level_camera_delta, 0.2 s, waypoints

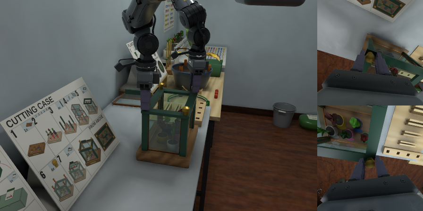R 155 361 1080, 0 100 -1, -11 1 99, 33. L -35 361 890, 0 100 0, 5 0 100, 33. Base. Camera 571, 1 38 93, 100 -3 0

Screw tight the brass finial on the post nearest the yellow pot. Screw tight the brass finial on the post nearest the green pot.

R501499500500446500500 L501501500500446500500 B500500500
